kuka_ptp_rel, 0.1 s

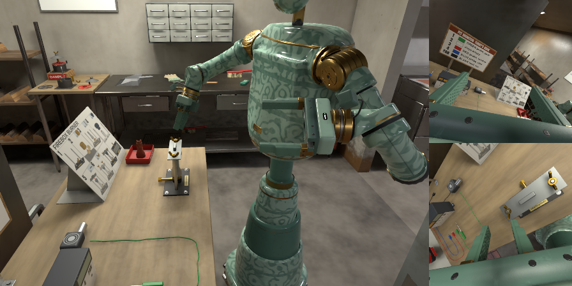R joints 52 39 -62 125 82 -115 -27, 419 -130 300, 42 11 -90, -61 -70 -37, 37. L joints -15 46 49 121 -90 67 -32, 389 413 527, 83 -56 -7, -50 -78 37, 110. Torso joints 565. Base. Camera 691 843 757, -35 -81 -47, -92 40 1

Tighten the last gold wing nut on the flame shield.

END
